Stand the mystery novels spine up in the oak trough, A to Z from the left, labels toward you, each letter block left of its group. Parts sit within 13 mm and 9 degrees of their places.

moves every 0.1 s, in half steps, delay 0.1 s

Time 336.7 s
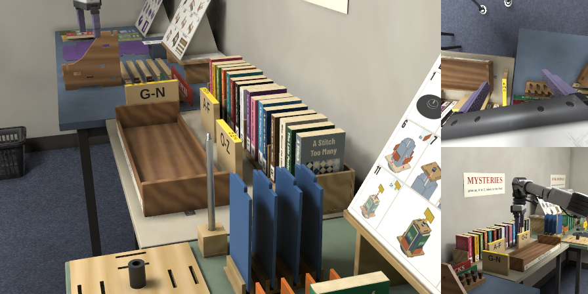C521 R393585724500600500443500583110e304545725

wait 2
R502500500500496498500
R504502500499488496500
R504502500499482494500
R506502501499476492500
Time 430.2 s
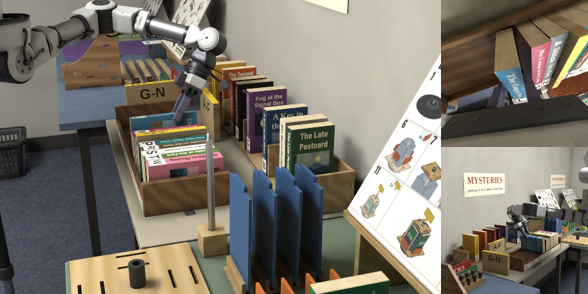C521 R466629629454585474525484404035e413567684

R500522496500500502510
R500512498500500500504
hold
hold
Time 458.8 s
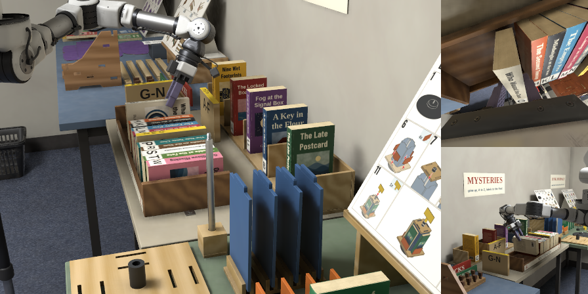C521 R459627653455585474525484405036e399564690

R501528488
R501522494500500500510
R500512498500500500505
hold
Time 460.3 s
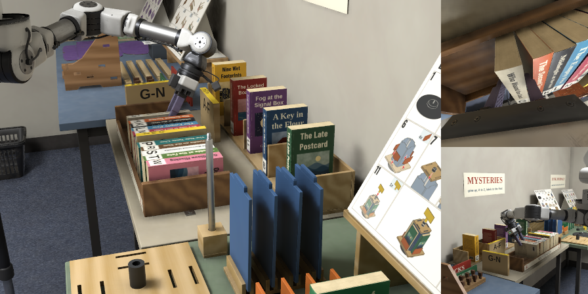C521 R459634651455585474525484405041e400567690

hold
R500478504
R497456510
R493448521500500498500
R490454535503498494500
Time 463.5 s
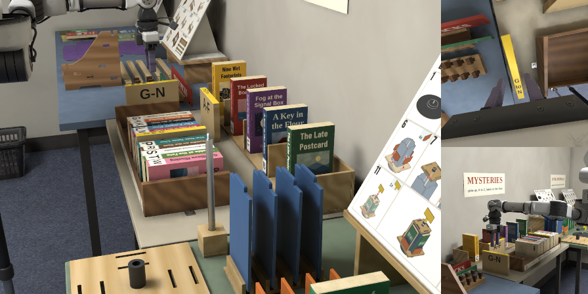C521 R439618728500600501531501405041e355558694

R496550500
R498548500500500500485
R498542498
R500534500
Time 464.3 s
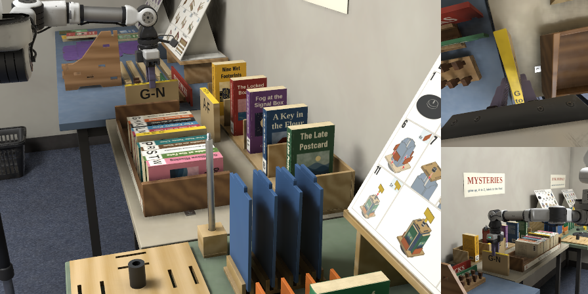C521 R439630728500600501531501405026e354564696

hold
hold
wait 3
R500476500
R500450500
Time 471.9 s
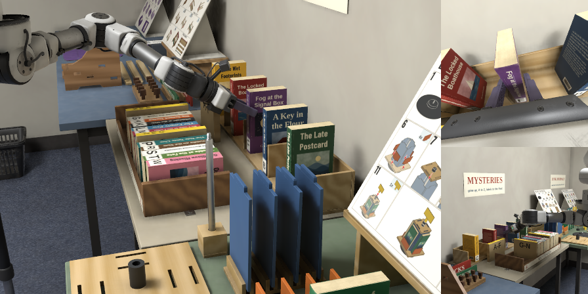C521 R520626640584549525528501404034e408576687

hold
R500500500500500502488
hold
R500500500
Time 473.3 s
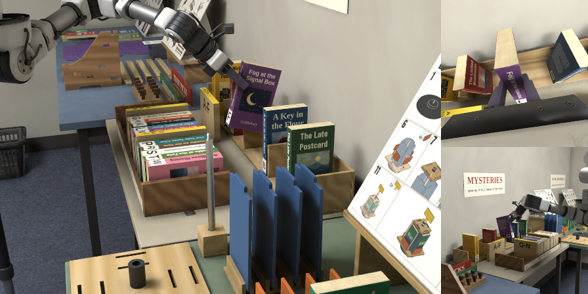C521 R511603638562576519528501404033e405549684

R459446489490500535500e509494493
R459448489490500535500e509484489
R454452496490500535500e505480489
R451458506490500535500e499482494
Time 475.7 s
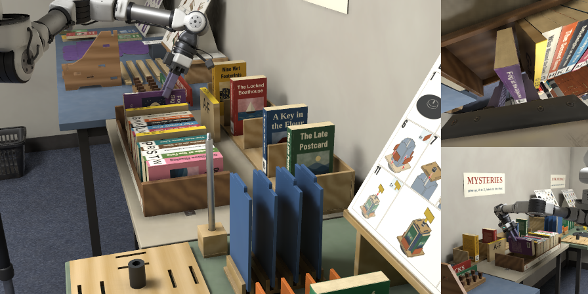C521 R455622668455586474526484405033e392558691

hold
hold
R501518490
R502538480
R503544476
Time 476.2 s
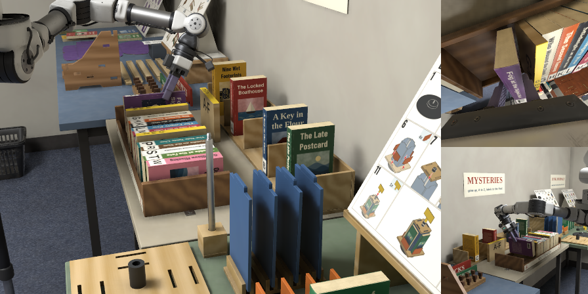C521 R455626666455586474526484405033e393560692

R504536482
R501528488
R501522494502500500510
R500512496500500500505
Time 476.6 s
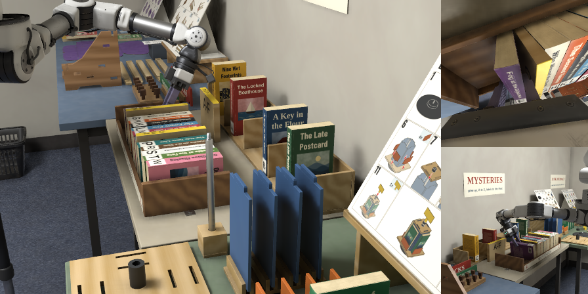C521 R455633664455586475526485405033e394563692

hold
hold
hold
hold
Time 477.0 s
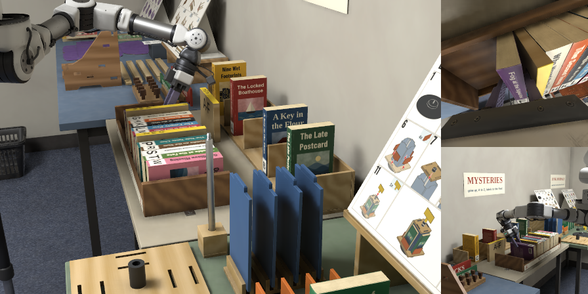C521 R456633664455586474526485405037e394563692

hold
hold
R498476504
R499454506500500500496
R507446495503500494500
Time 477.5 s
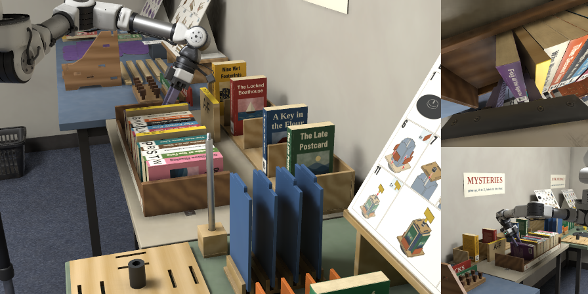C521 R455629664455586474526484405038e394561692

R517452476506498487500
R535464446509496477500
R553472416512496467500
R558480408514494465500
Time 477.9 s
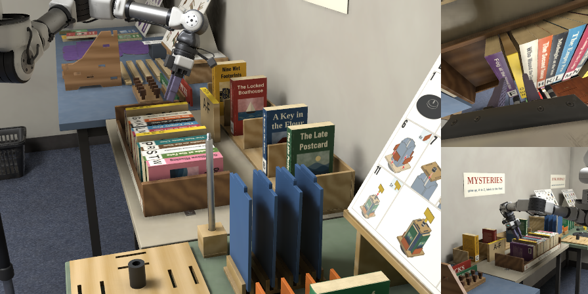C521 R462621654470593479525487404034e393554690

R558484408513494463500
R560486409513494463500
R560490409513496463500e534490484
R562492409513496463500e542504485
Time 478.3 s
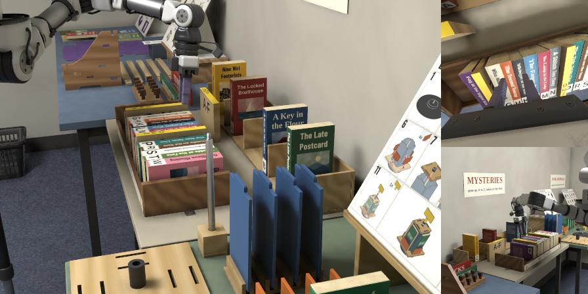C521 R475617634496599489526490404034e399549686

R562496409513496461500e549502478
R562498409513496461500e558510475
R561498411513496461500e565508466
R563500411513498463500e568492454
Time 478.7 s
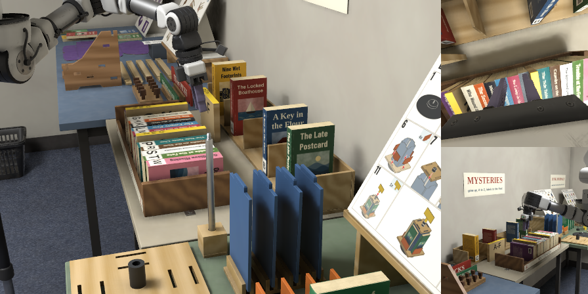C521 R488617615524597499526492404034e411550680

R561502411515498464500e575502447
R562502409515498462500e580518443
R563502411515498462500e581514433
R563500411515498462500
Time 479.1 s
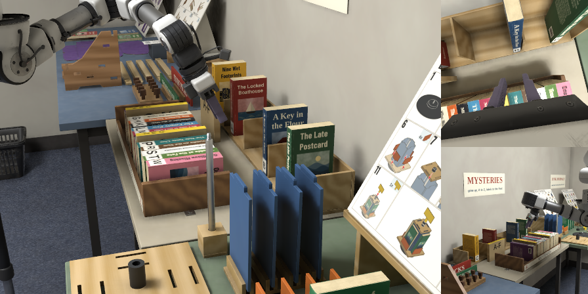C521 R502617595549587509525495403034e428552667

R561500411515498464500
R559500411515498464500
R561498413515498462500
R559498413513498461500
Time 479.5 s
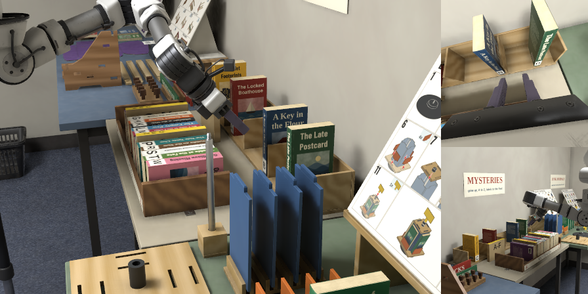C521 R514617575571569518526498403034e443553647

R557498416512500465500
R544498435512500471500
R532500456509500479500
R517500480
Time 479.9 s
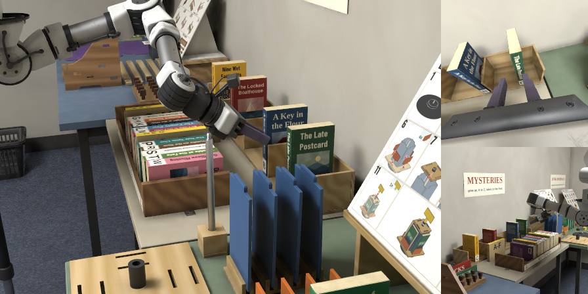C521 R524616561583551522525500403034e451557630

R507500495502500496500
hold
hold
R500500502
hold
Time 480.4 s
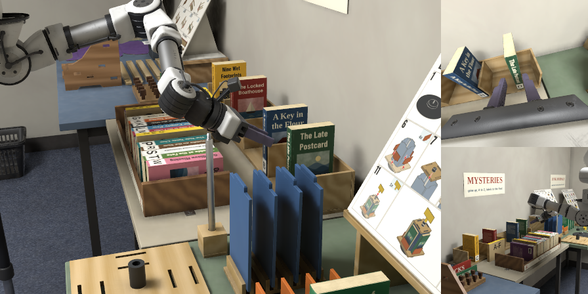C521 R524616560584549522525501403034e452557629

R500500502
R500500502
R500500502
hold
hold
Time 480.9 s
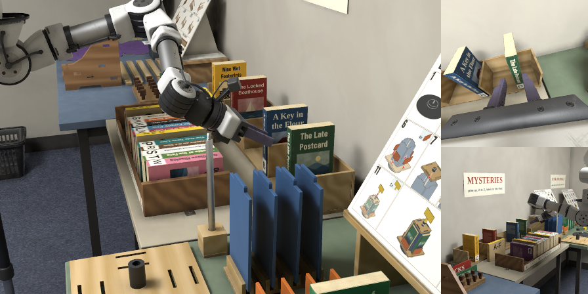C521 R524616560584549522525501403034e451557629

R516508502500498500500e501500494
R532518506
R545526510500498500500
R549528510500498500500
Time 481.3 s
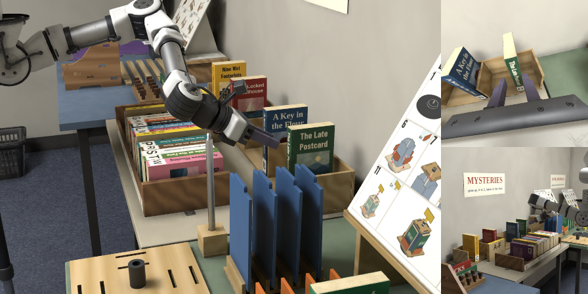C521 R530619561584549524527501404034e452559628

R547528510
R541524509500500500496
R535520510
R527516507
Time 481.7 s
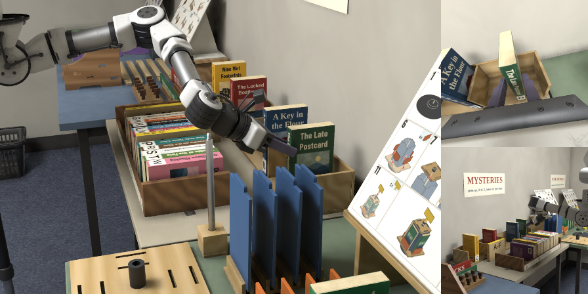C521 R539625563583549524527501404030e454564626

R514510504
hold
hold
R500498502500500500487
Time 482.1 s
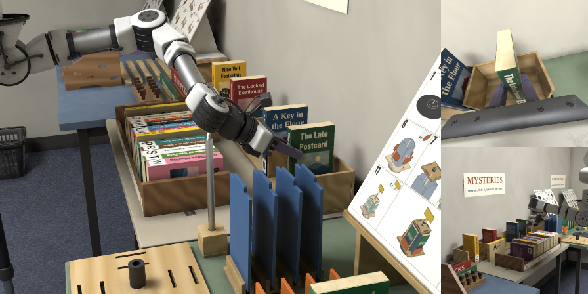C521 R541626564584549524527501404030e454565626

hold
hold
hold
R496474500497500506500
R488448497496500514500
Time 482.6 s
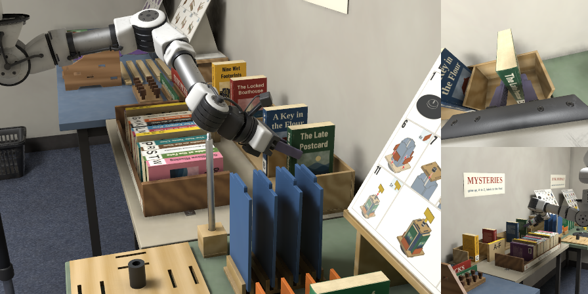C521 R541626564583550524527501404028e453564627

R479420493494500519500e487444508
R471408490493500525500
R467414490492500531500
R463430489490500535500
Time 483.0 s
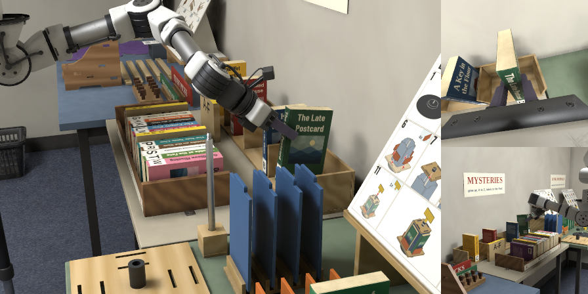C521 R536609563573565521527501404028e450553629

R461440487490500535500
R459444487490500535500
R457446487490500535500
R457446491490500535500
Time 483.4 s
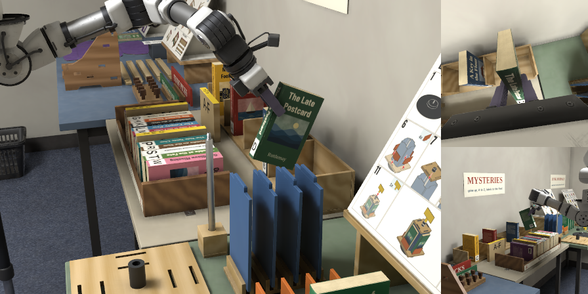C521 R527597560552584515527500404028e449548628

R453450502490500535500
R449454520490500535500
R444466549490500531500
R440480577490500529500
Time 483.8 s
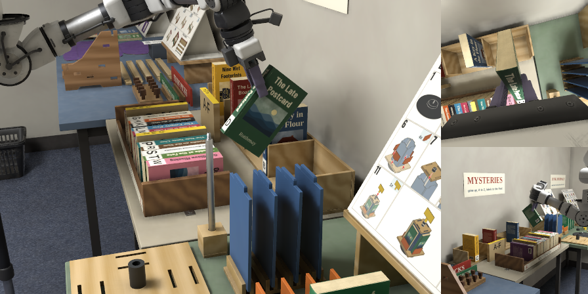C521 R517587562528596507527500404028e447546632

R442492594493500523500
R446500598494500519500
R447506600494500515500
R447506602494500515500
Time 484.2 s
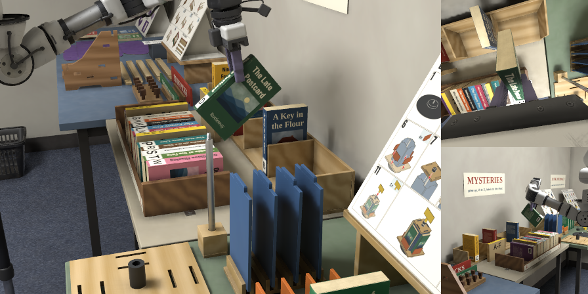C521 R505586582512599502527498404028e439547651

R447506600494500515500
R449504601492500517500
R449506601492500517500e449528572
R449506601494500515500e446522566
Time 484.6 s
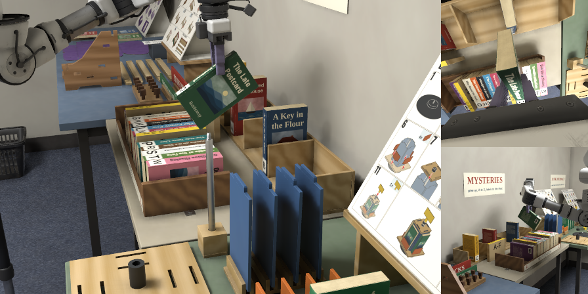C521 R494587603501600496526496404028e428551667

R447506600494500515500e432494558
R447504600494500517500e431492552
R447502600494502515500e434502548
R449504601494502515500e433490540
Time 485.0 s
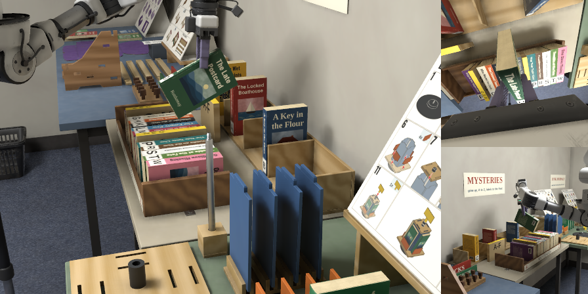C521 R483588624489599491527494404028e414552679

R449506601494502517500e433488534
R450504599494500517500e440500531
R450502599492500515500e441488523
R450502599492502515500e443486519
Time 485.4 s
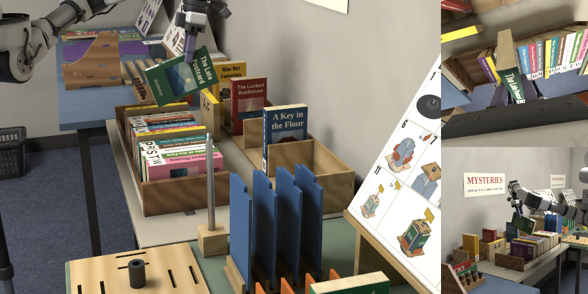C521 R472590646478597486526493404028e400550686

R450502599494502515500e452494516
R450506597494502515500e456486511
R452516595494502517500e461494509
R453532585492502517500e471498507
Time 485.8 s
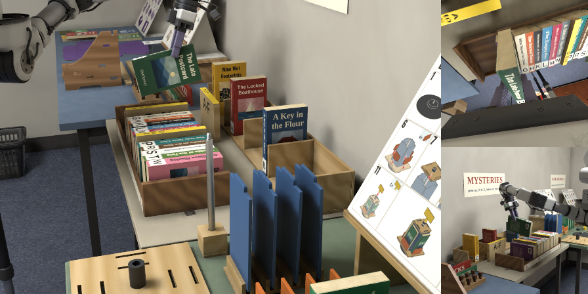C521 R461591667467593482526490404028e391548689

R463564556492502515500e483510508
R476588527493502511500e495530511
R485600504493502509500e505534511
R491598495493500507500e509524505
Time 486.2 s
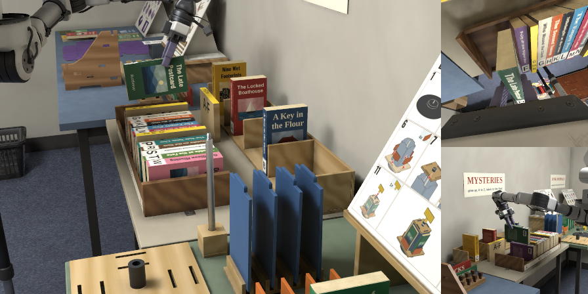C521 R454606677458588477525487404028e389553691

R495576493493500505500e512522503
R495552493496500503500
R499526496
hold
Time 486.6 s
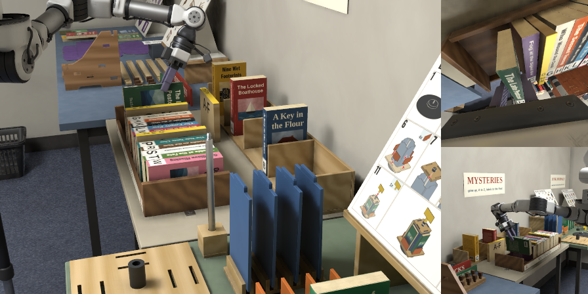C521 R453621676455585474526484405028e390557692

R500498500500500502500
hold
R500502498
R501520488
